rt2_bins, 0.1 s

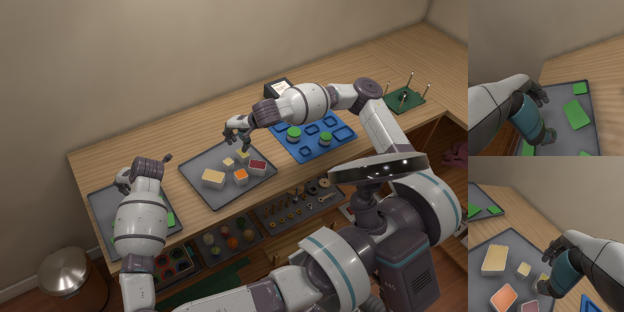R 701 83 132, -1 0 -100, 98 20 -1, 45, tips 21 25 153, 33 90 154, 9 90 154. L 706 508 125, -1 -1 -100, -89 -45 1, 64, tips 21 -16 153, 33 -100 154, 10 -100 155. Base. Camera -148 640 1248, 55 -35 -76, -55 -84 -1

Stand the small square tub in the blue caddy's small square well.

0 129 137 123 127 129 126 160 128 128 128 128 128 128 128 128 128 129 146 123 130 127 133 118 128 128 128 128 128 128 128 128 128 128 128 128
